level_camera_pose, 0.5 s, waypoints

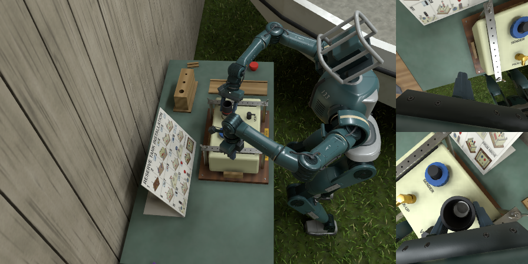R 37 1407 1256, -22 91 -34, -85 0 53, 51. L 43 1302 915, 1 100 0, 61 0 79, 0. Base. Camera 1593, -6 78 63, 100 8 0
R509852564478591466415500553051 L511826479501600500561500579000 B500500500

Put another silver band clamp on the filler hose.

R509852564478591466415500553061
